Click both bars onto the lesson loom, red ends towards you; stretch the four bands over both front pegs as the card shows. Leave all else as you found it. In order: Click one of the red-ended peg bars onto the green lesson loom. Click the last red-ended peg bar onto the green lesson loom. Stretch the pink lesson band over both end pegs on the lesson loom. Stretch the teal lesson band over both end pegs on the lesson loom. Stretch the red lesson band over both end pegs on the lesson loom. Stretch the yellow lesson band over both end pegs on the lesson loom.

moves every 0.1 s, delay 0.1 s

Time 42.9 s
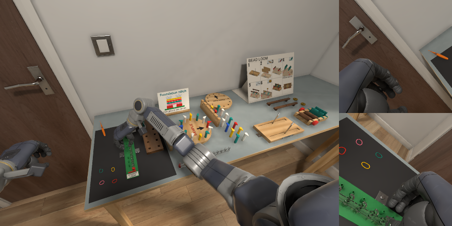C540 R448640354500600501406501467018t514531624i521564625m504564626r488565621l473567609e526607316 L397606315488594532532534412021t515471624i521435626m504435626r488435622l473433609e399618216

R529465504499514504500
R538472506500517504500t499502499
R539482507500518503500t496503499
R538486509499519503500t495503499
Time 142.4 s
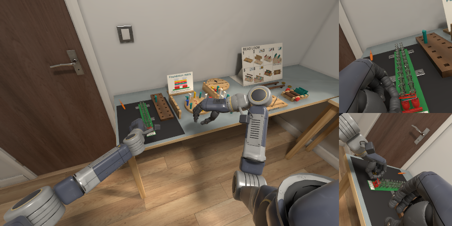C540 R532606363468594512412466532014t515532624i521562626m503562625r487562622l473564610e566622301 L467642383521584549548535420000t517459607i519449608m506455563r490457556l478458551e417606276

L498500499
L498499501
L499499503
L499500503
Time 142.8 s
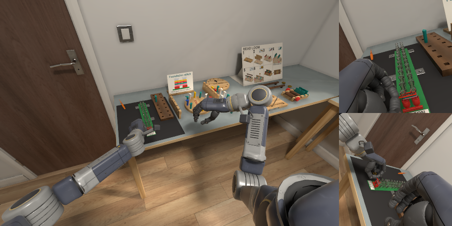C540 R532606363468594512412466532014t515532624i521562626m503562625r487562622l473564610e566622301 L467642383521584550548535420000t517459607i519449608m506455563r490457556l478458551e417605277

L499500502
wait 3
Lt502494496i501505496r500500501
Lt501500498i500499498m500499503r500501502l501502502
Lt501506500i499492499m500503506r500501505l501503505
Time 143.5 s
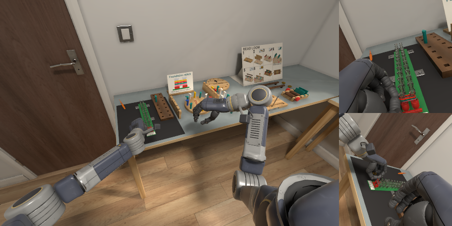C540 R532606363468594512412466532014t515532624i521562626m503561625r487562622l473564610e566622301 L467642385521584550548535420000t517459607i519449608m506455563r490457556l478458551e418605277

Lt501508501i499489500m500501506r500502505l501502508
Lt501507501i499490501
Lt500504500i499495501m500500502r500500502l500499503
Li500499500m500500502r500500502l500500501
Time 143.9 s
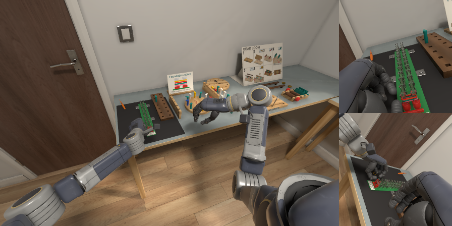C540 R532606363468594512412466532014t515532624i521562626m503562625r487562622l473564610e566622301 L467643385521584550548535420003t518466607i518439608m506457569r490459562l479461558e418605277

Lm500500504l500500501
Lm500500502r500500502
Lm500500502r500500502
Lm500500502
L499500499r500501501
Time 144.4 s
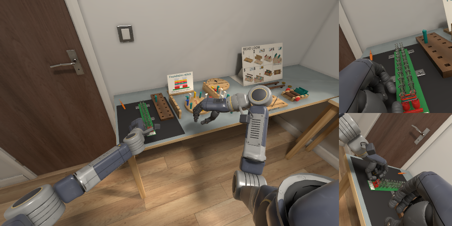C540 R532606363468594512412466532014t515532624i521562626m503562625r487562622l473564610e566622301 L467643385521584550548535420005t518468606i518438608m506457573r490459565l478461560e418605277

L499501499r500501501
hold
L500500499
hold
hold
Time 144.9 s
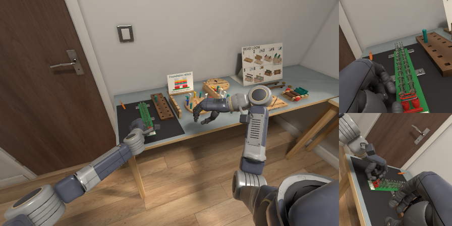C540 R532606363468594512412466532014t515532624i521562626m503562625r487562622l473564610e566622301 L467643385521584550548535420005t518468606i518438608m506457575r490460566l479461560e418605277

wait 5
L495492497497501504500
L490485494494501508500
L489483493491501510500
L489486493490502512500e495477512
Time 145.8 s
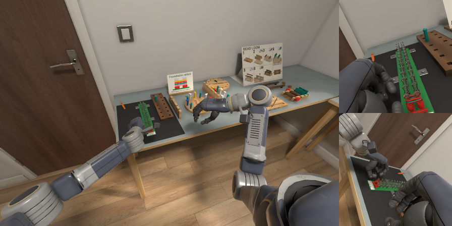C540 R532606363468594512412466532014t515532624i521562626m503562625r487562622l473564610e566622301 L465640383516588546545534418005t518468606i518438608m506457575r490460566l479461560e416603278

L484488495489503514500
L476490496490503514500
L476491497491502512500
L480493497493502510500
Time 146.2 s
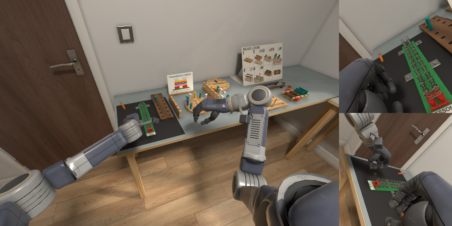C540 R532606363468594512412466532014t515532624i521562626m503561625r487562622l473564610e566622301 L457636381500595531536529411005t518468606i518438608m506457575r490460566l479461560e413594282

L489495498
hold
L499499499500500500500
hold
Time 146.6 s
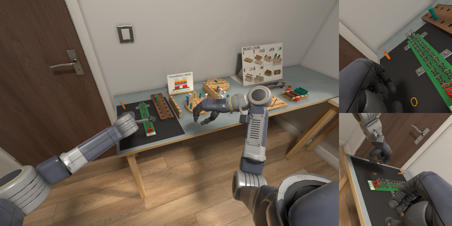C540 R532606363468594512412466532014t515532624i521562626m503562625r487562622l473564610e566622301 L451634380492597524532526409005t518468606i518438608m506457575r490460566l479461560e412591283

L499501500499500500500t500496500i500504500
L498511506495499498500t500495500i500505500
L497522512490499497500i500505500
L497527513488500496500i501505500
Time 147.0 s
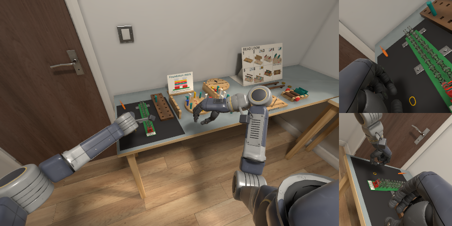C540 R533606363468594512412466532014t515532624i521562626m503562625r487562622l473564610e566622301 L451638382493598519533520408000t518464606i518442608m506457575r490460566l479461560e413590284

L497524512489500496500i501505500e521495512
L497518507493500498500t500499500i501505500
L498512502t500498500i500504500
L499509498t500497500
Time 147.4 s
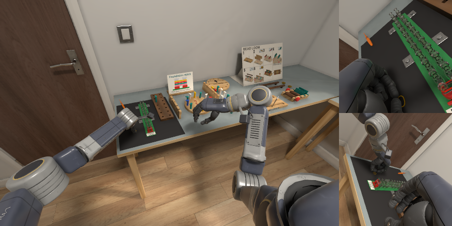C540 R532606363468594512412466532014t515532624i521562626m503561625r487562622l473564610e566622301 L450647386498600505534505406000t518462606i519447608m506457575r490460566l479461560e421589288

L500506497t500496500
L503503489t500495500
L506501479t500499498i500503498m500499499
L507500473t501497498i501506497m500500497r500500497l500500497
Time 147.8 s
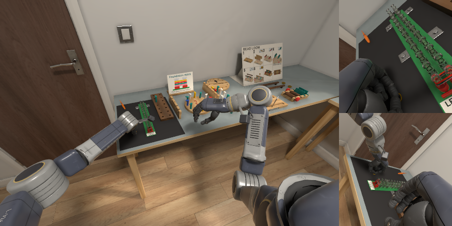C540 R532606363468594512412466532014t515532624i521562626m503562625r487562622l473564610e566622301 L450650383497600506534506406000t517459607i519448609m506457575r490460566l479461560e421591288

L508500472l501500497e487506491
L509500472m500500497r500500497e488505491
L509500472m500500497r500500497l501499497e490506491
L509500472m500500497e491507491
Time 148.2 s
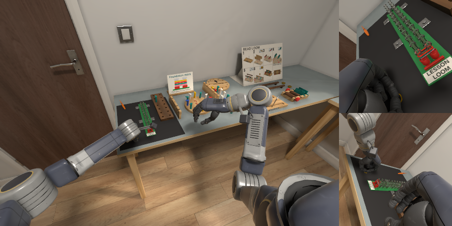C540 R533606363468594512412466532014t515532624i521562626m503562625r487562622l473564610e566622301 L455650372497600506534506406000t517460606i519449608m507457571r490460563l479461557e415594283

L508500473m500500497r500500497l500500498
L507500475m500500497r500499497l500500498
L507500477m500500497
L506500482m500500497l500499498
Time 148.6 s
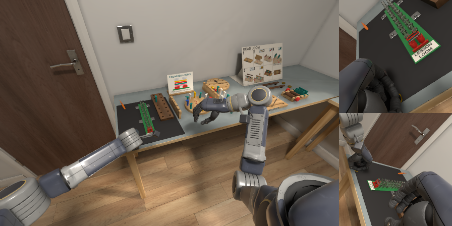C540 R532606363468594512412466532014t515532624i521562626m503561625r487562622l473564610e566622301 L458650361497600506534506406000t517460606i519449608m507457567r491459559l479460554e411597279

L504499487m500499498r499499499
L501495493500500500500l500499499
L500490496502500501500r499499499e497495501
L500491496509500503500e495499497
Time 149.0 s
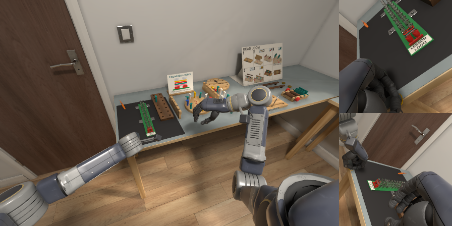C540 R532606363468594512412466532014t515532624i521562626m503562625r487562622l473564610e566622301 L460648356497600506534507406000t517460606i519449608m507456565r490458558l478459552e410599277

L500495493514500505500e495506492
L500497492517500505500e496510490
L500497492518500505500i501504497
L500499492517500506500
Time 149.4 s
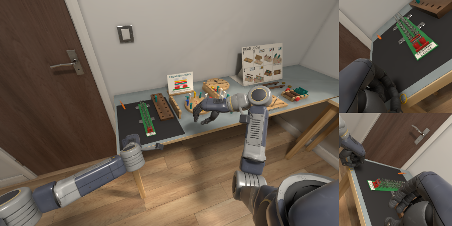C540 R532606363468594512412466532014t515532624i521562626m503562625r487562622l473564610e566622301 L460646354490596527532529410000t517460606i519449608m507456565r490458557l478459552e407601274

L501499492517500506500
L501498492518500506500t500498499i500502498m500500501r500500501l500500501e501509493
L500498493517500505500m500500502r500500502e502507495
L500499496510500503500l501501502
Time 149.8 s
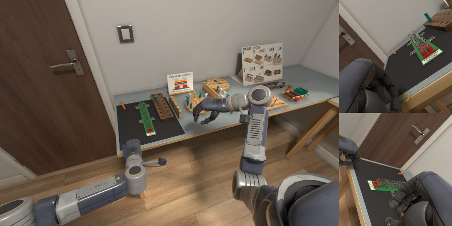C540 R532606363468594512412466532014t515532624i521562626m503562625r487562622l473564610e566622301 L460645352481584551528554421000t517460606i519449608m507456565r490458558l478459553e407605270

Lm500500502r500500502
L500499499
Lt501499499
L500500499501500501500i501502499
L500501499507500502500t500501499i500499499m500500502r500501501l500500502
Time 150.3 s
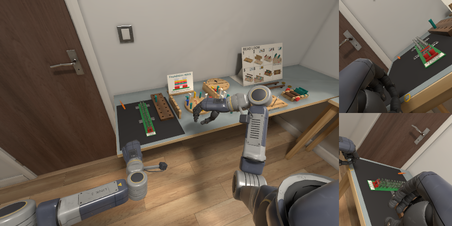C540 R532606363468594512412466532014t515532624i521562626m503562625r487562622l473564610e566622301 L460645352480581555528559424000t517460606i519449608m507456567r490458560l479460554e408606269

L501502498512500504500t500505500i499493500m500502504r500500502
L501502498515500505500t500508501i499490500m499500506r500500502
L501502499516500505500t500506501i499491501m499500505r500500502l500500502
L501503499515500505500m500500502r500500502e510505503
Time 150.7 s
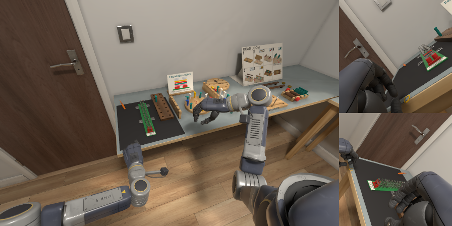C540 R532606363468594512412466532014t515532624i521562626m503561625r487562622l473564610e566622301 L460645352475570567524571434000t518465606i519443607m507457571r490459562l478460556e410609268

L501503499515500505500m500500501r500500502l500500502
L501503498516500505500r500500502
L501503498516500505500
L501503499515500505500r500501501l501501501
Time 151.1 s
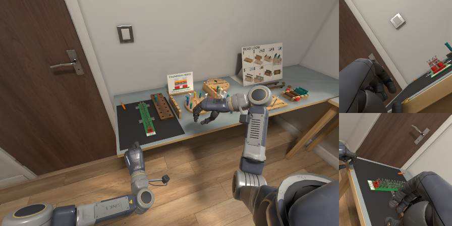C540 R532606363468594512412466532014t515532624i521562626m503562625r487562622l473564610e566622301 L461646353471551581517586452005t517468607i518438608m506457574r490459564l478460558e414612269

L501502499515500505500r500501501
L501503499515500505500
L501502499514500505500
L500501499509500503500
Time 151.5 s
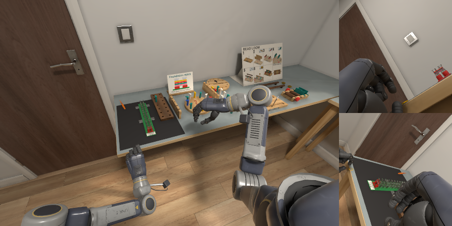C540 R532606363468594512412466532014t515532624i521562626m503562625r487562622l473564610e566622301 L461646353468528590510596473006t517468607i518438608m506456574r490460566l479461559e422615270

hold
hold
hold
L499501501
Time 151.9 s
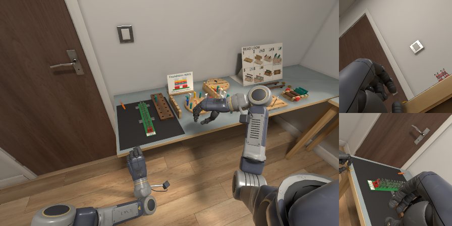C540 R532606363468594512412466532014t515532624i521562626m503562625r487562622l473564610e566622301 L461646353467520592507598481006t517468607i518438608m506456574r490460566l479461559e425617270

L498502502
L498502503
L498502503
L498502503499500499500
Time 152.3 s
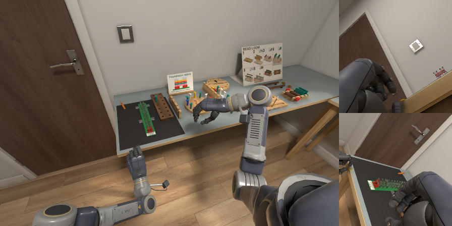C540 R532606363468594512412466532014t515532624i521562626m503562625r487562622l473564610e566622301 L461647354467520592507598481006t517468607i518438608m506456574r490460566l479461559e426617271

L499502502
L499500501500500500500
L499500499
hold
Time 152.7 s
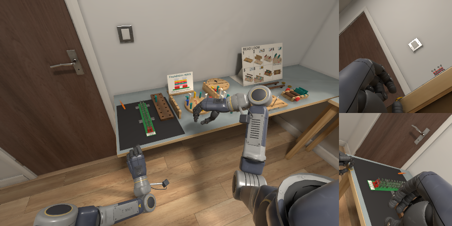C540 R532606363468594512412466532014t515532624i521562626m503562625r487562622l473564610e566622301 L460648355467521592507598480006t517468607i518438608m506456574r490460566l479461559e426617271

hold
Lt500496500i500504500
Lt500495500
Li500505500
Li500505500
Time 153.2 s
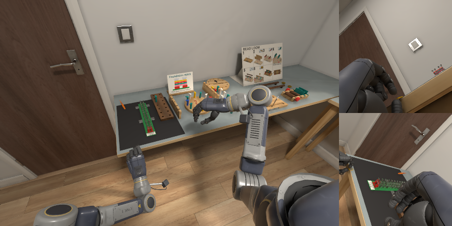C540 R532606363468594512412466532014t515532624i521562626m503562625r487562622l473564610e566622301 L460648355467521592507598480000t517464607i518441608m506456574r490460566l479461559e426617271

Li501505500
Lt500499500i501505500
Lt500498500i501504499
Lt500497500
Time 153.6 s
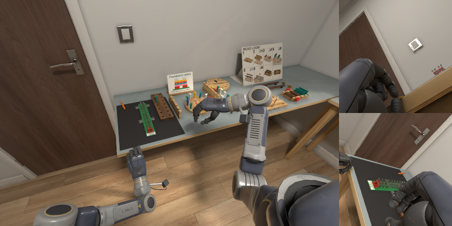C540 R532606363468594512412466532014t515532624i521562626m503561625r487562622l473564610e566622301 L460648355467521592507598480000t517462607i519447609m506456574r490460566l479461559e426617271

Lt500496499
Lt500498500i499500500
Lt500498498i500502498
Lt501496497i501505497m500500497r500500497l500500498
Lt501494496i501507496l501500497
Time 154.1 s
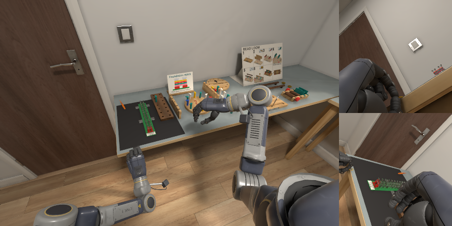C540 R532606363468594512412466532014t515532624i521562626m503562625r487562622l473564610e566622301 L460648355467521592507598480000t517460606i519448608m506456574r490460566l479461559e426617271

Lm500500497r500500497
Lm500500497r500500497l501499497
L500493500496500498500m500500497
L500483502489500496500m500500497r500500497l500500498e477486503
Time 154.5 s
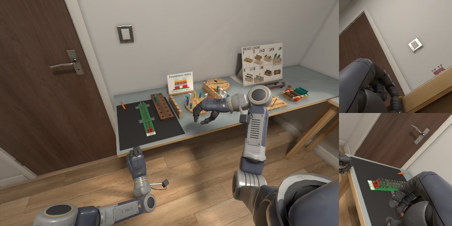C540 R532606363468594512412466532014t515532624i521562626m503562625r487562622l473564610e566622301 L460648355467522592508598479000t518460606i519449607m506456570r490460561l479460555e426617271

L501478506484501495500m500500497r500499497l500500498
L503480512483503495500m500500497l500500498
L506483517483504495500m500500497r500499497l500499498
L508486519483504495500m500500497l500499498
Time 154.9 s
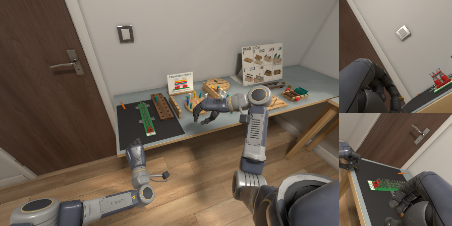C540 R532606363468594512412466532014t515532624i521562626m503562625r487562622l473564610e566622301 L462641359472545585514589457000t518460606i519449607m506456566r490459558l479460553e417611272

L508487521484504495500m500499498r500499498
L508488522484504496500m500499498l500499499e496482512
L509490524483506496500r499499499e498479515
L510492527484507496500r499499499e500479515
